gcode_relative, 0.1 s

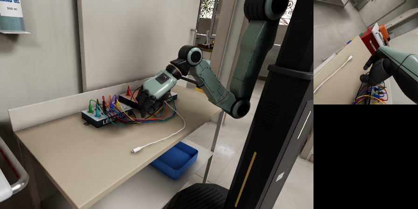R 165 420 114, 33 17 -93, -31 95 6, 8, tips 19 37 149, 21 76 150, 8 52 89, -13 48 79. Base. Camera -378 748 424, 76 -51 -40, -52 -85 9

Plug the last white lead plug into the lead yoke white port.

G91 G1 X-5.4 Y0.8 Z-2.1 A1.6 B-2.2 C6.4 S8.8
